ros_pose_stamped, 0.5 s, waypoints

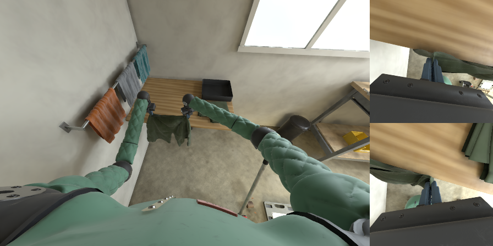R 820 47 902, 14 0 -99, 49 -87 7, 4. L 821 367 901, 14 -1 -99, -1 -100 1, 4. Base. Head 6 52. Camera 142 10 1685, 61 6 -79, 10 -100 0
right_pose: {position: {x: 0.8201, y: 0.0472, z: 0.9017}, orientation: {x: 0.964, y: 0.256, z: 0.070, w: 0.018}}
right_gripper: {position: 0.0040}
left_pose: {position: {x: 0.8209, y: 0.3669, z: 0.9007}, orientation: {x: 0.998, y: -0.002, z: 0.070, w: 0.004}}
left_gripper: {position: 0.0038}
base: {forward: 0.0000, left: 0.0000, turn_left: 0.000}
head: {pan: 0.098, tilt: 0.902}

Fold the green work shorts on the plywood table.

right_pose: {position: {x: 0.8194, y: 0.0460, z: 0.9002}, orientation: {x: 0.964, y: 0.256, z: 0.069, w: 0.022}}
right_gripper: {position: 0.0000}
left_pose: {position: {x: 0.8201, y: 0.3677, z: 0.8999}, orientation: {x: 0.998, y: -0.002, z: 0.069, w: 0.001}}
left_gripper: {position: 0.0056}
base: {forward: -0.0002, left: -0.0001, turn_left: 0.000}
